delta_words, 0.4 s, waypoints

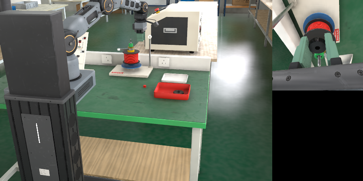R 21 421 1848, 1 100 1, -27 1 -96, 28. Base. Camera 651, -1 38 92, 100 2 0

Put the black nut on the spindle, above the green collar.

R left 62 up 21 away 25 tipaway 0 close 6 B500500500
